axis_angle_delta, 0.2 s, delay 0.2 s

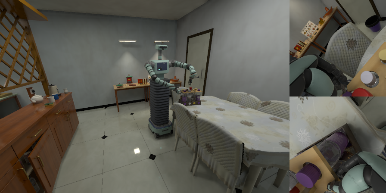R 445 151 209, 0 100 0, 0 0 -100, 2, tips 13 31 105, 17 45 106, 3 46 105. L 447 288 305, 1 -1 -100, 96 -27 1, 1, tips 13 -33 103, 21 -48 107, 5 -46 104. Base. Camera 1753 -873 675, -90 29 -31, 32 95 -4

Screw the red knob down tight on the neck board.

right position: 0.0 0.0 0.0; rotation: 0.63 -0.42 0.65 0.1; gripper: 0.0; thumb: 0.3 2.7 -1.3; index: -0.1 -2.1 -1.0; middle: 0.1 -0.6 -0.3
left position: -0.1 0.0 0.5; rotation: -0.01 0.02 1.00 34.2; gripper: 5.5; thumb: -0.1 2.8 0.1; index: -0.1 -2.5 -0.1; middle: 0.0 -2.7 0.2
base: 0.0 0.0 0.0
